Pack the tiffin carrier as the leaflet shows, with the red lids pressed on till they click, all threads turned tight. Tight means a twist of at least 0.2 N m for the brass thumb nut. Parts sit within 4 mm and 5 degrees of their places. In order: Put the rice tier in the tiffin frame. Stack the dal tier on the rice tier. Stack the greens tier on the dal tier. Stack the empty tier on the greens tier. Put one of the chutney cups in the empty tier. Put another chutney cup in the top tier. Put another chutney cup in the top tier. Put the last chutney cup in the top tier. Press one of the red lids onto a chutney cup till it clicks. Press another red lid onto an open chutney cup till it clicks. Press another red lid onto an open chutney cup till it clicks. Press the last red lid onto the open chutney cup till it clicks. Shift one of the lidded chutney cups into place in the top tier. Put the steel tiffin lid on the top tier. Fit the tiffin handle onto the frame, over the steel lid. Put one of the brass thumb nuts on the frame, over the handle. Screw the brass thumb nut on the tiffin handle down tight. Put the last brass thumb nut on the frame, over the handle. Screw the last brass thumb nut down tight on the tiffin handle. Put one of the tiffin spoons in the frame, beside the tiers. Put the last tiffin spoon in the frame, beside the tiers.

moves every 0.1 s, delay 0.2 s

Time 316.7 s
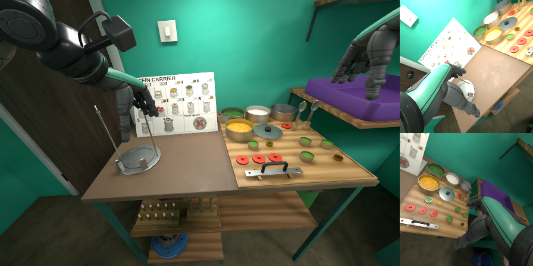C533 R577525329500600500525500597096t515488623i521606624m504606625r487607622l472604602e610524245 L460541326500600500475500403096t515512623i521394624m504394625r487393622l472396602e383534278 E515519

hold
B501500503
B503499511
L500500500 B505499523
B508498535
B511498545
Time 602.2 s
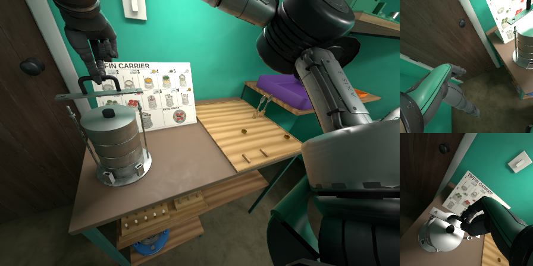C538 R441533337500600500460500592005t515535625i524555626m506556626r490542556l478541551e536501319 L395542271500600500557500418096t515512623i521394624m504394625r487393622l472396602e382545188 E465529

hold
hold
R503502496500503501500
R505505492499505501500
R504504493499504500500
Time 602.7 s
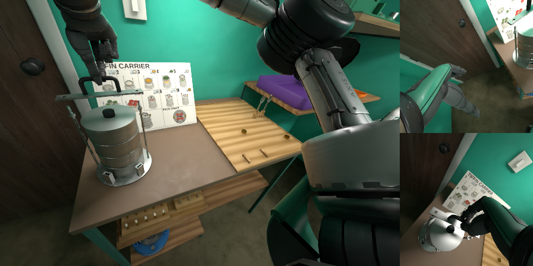C538 R441534337500600500460500592005t515535625i524555626m506556626r490542556l478541551e536501319 L395542271500600500557500418096t515512623i521394624m504394625r487393622l472396602e382545188 E465529

R502502497
hold
R500500500
hold
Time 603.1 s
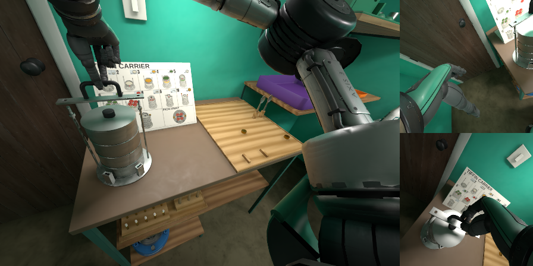C538 R443535335499600499464500593005t515535625i524555626m506556626r490542556l478541551e537501319 L395542271500600500557500418096t515512623i521394624m504394625r487393622l472396602e382545188 E465529

hold
R500503500
R500506500500500501500t503512496i499494498r500501499
R500506500
R500505500
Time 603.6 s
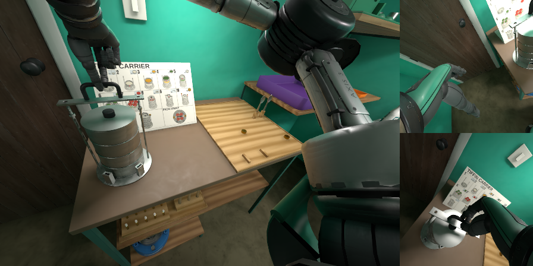C538 R442537335499600499464500593005t515535625i524555626m506556626r490542556l478541551e537502320 L395542271500600500557500418096t515512623i521394624m504394625r487393622l472396602e382545188 E465529

R500504500
R501504500
R501503500
R501504500
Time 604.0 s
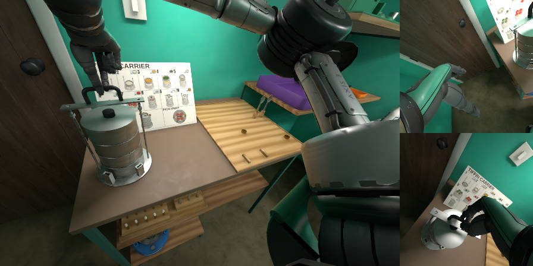C538 R442539335498600499464500593005t515536625i524555627m506556626r490543556l478541551e537503320 L395542271500600500557500418096t515512623i521394624m504394625r487393622l472396602e382545188 E465529

R501505500
R501506500500499500500
R500504500500498500500
R499502500500498500500e502498499
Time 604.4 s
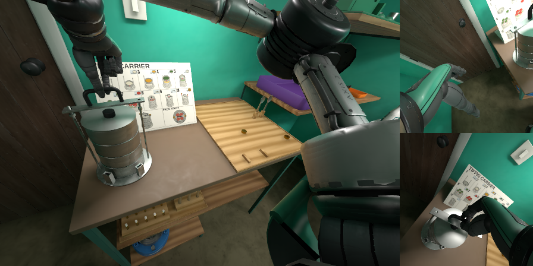C538 R442541335499600499464500593003t516537624i524555626m506555625r490543556l478541551e537503321 L395542271500600500557500418096t515512623i521394624m504394625r487393622l472396602e382545188 E465529

R499500499500501500500
R500499499500505500500t500510497
R501500500
hold
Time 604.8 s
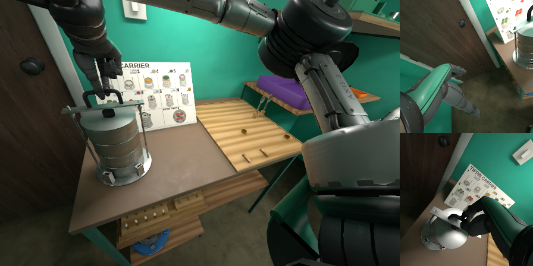C538 R442542335499600499464500593002t516537624i524554626m506555625r490543556l478541551e537503320 L395541270500600500557500418096t515512623i521394624m504394625r487393622l472396602e382545188 E465529

R501500500500497500500
R501500500500494500500
R501501500500497500500
R500502499500502500500
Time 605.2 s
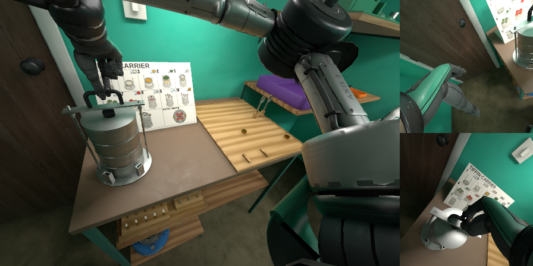C538 R443542335499600499463500593002t516537624i524554626m506555625r490543556l478541551e538503321 L395541271500600500557500418096t515512623i521394624m504394625r487393622l472396602e382545188 E465529

hold
hold
hold
hold
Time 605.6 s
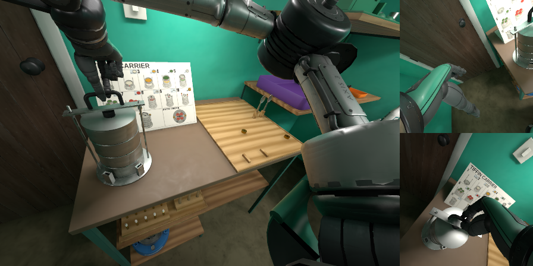C538 R442543335499600499464500593002t516538624i524554626m506555625r490543556l478541551e538503321 L395541271500600500557500418096t515512623i521394624m504394625r487393622l472396602e382545188 E465529

R500497500
R500495500
R500496499500497500500
R500498499500496500500
R500500500500502500500
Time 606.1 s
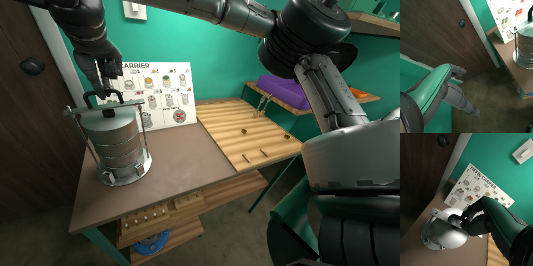C538 R442542335499600499464500593002t516538624i524554626m506555625r490543556l478541551e537503320 L395541271500600500557500418096t515512623i521394624m504394625r487393622l472396602e382545188 E465529

R500500500500508500500
R500500500501507500500
R501500500501502500500
R502500500500495500500
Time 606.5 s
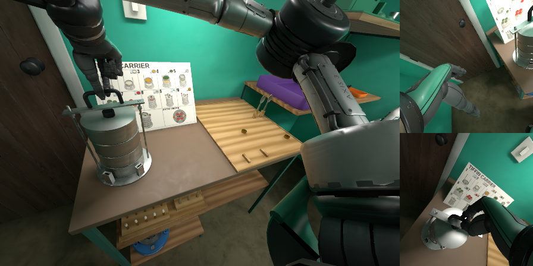C538 R442542335498600499468500595001t516538624i524554626m506554625r490543556l478541551e536503320 L395542271500600500557500418096t515512623i521394624m504394625r487393622l472396602e382545188 E465529

R502500500500491500500t500509497i499494498
R501501500500495500500
R500501500500502500500
R499500499
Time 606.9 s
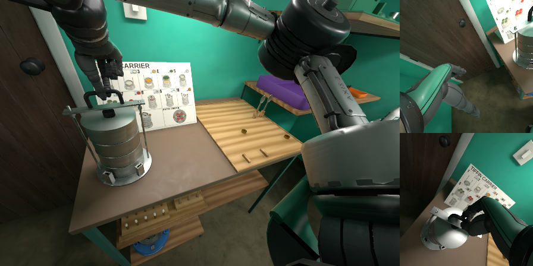C538 R443543335499600499461500592001t516538624i524554626m506554625r490543556l478541551e538504321 L395541271500600500557500418096t515512623i521394624m504394625r487393622l472396602e382545188 E465529

hold
hold
hold
R500486501e499493496
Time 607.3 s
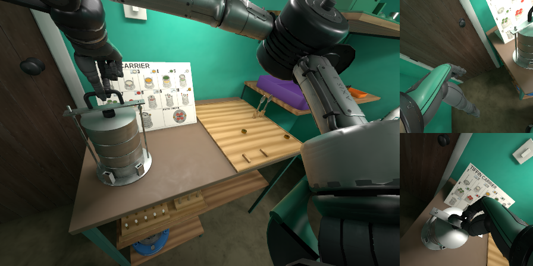C538 R442543335499600499464500593001t515538624i525554626m506554625r490543556l478541551e537504321 L395542271500600500557500418096t515512623i521394624m504394625r487393622l472396602e382545188 E465529

R499475502e498489494
R498477505
R497486507
R498496506500501500500
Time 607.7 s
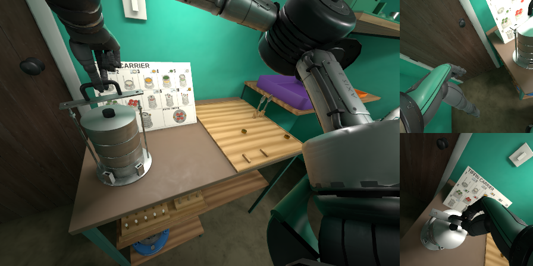C538 R442536336499600499464500593000t514540623i524553626m506553624r490543556l478541551e537501319 L395542271500600500557500418096t515512623i521394624m504394625r487393622l472396602e382545188 E465529

R499501503i498495498
hold
hold
hold
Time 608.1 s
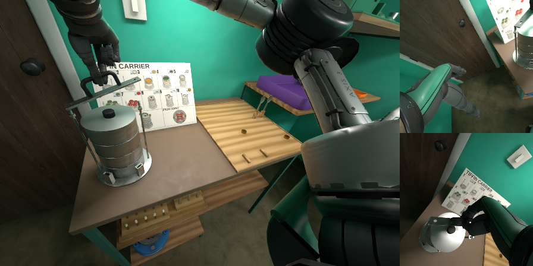C538 R441535338499600499465500594000t514541623i524552626m506552624r490543556l478541551e536501319 L395542271500600500557500418096t515512623i521394624m504394625r487393622l472396602e382545188 E465529

hold
R501500498499504502500
R502499496498508504500
R503499495498512506500
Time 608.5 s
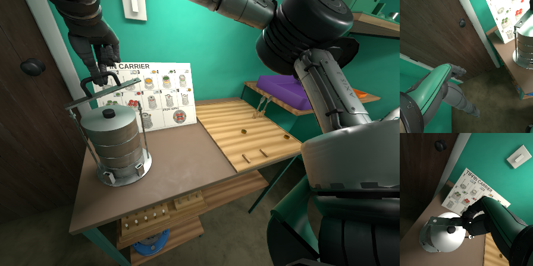C538 R441535338498600499465500594000t514541623i524552625m506552624r490543556l478541551e536501319 L395542271500600500557500418096t515512623i521394624m504394625r487393622l472396602e382545188 E465529

R504498495497514507500
R504499494497514506500
R503499495497513505500
R502499496498510505500t503505498i499495498
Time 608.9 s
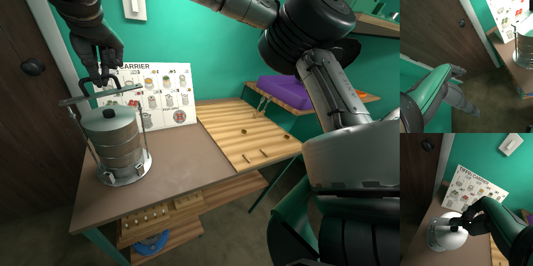C538 R442535336489599496483502598000t514541623i524552625m506552624r490543556l478541551e537501319 L395542271500600500557500418096t515512623i521394624m504394625r487393622l472396602e382545188 E465529

R502499497499508503500
R501500498499504502500
R500501499
hold
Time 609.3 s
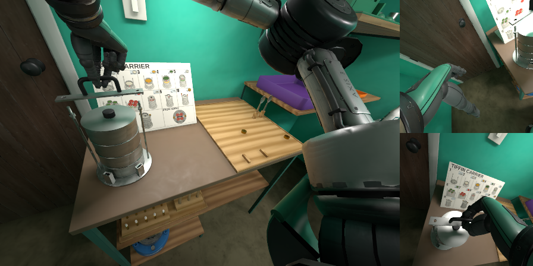C538 R443535334482598496497503600000t514541623i524551625m506552624r490543556l478541551e537501319 L395542271500600500557500418096t515512623i521394624m504394625r487393622l472396602e382545188 E465529

hold
hold
R501503500499499502500e506499500
R502507501498499504500e510502502
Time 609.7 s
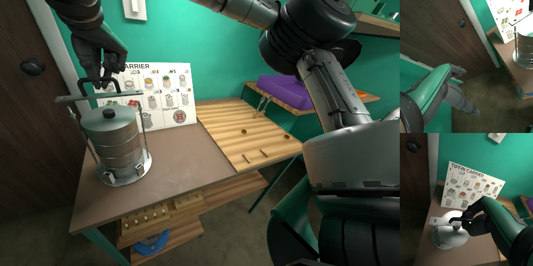C538 R443536334482598496497504600000t514541623i524551625m506552624r490543556l478541551e537501319 L395542271500600500557500418096t515512623i521394624m504394625r487393622l472396602e382545188 E465529

R502510502498499503500e509506504
R501511501499499502500
R500508499
R500505499
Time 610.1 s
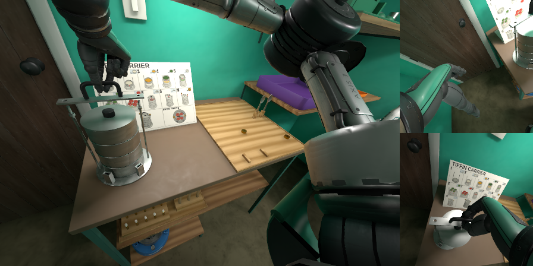C538 R443539334478597493495506600000t514541623i524551625m506552624r490543556l478541551e540502320 L395541270500600500557500418096t515512623i521394624m504394625r487393622l472396602e382545188 E465529

R501503500
R501503500
R500504500
R500504500
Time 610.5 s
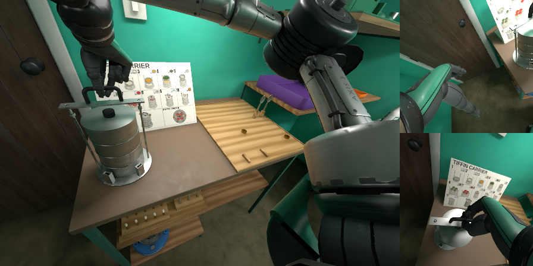C538 R443541334477597493495506600000t514541623i524551625m506552624r490543556l478541551e540504321 L395541271500600500557500418096t515512623i521394624m504394625r487393622l472396602e382545188 E465529

R500504499
R500504499
R500504500500499500500
R500502500500498500500
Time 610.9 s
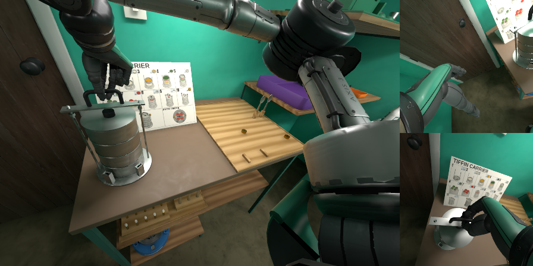C538 R443543334477597493495506600000t514541623i524551625m506552624r490543556l478541551e541504321 L395541271500600500557500418096t515512623i521394624m504394625r487393622l472396602e382545188 E465529

R500501500500501500500
R500500499501505500500
R501500499
R502500500500501500500
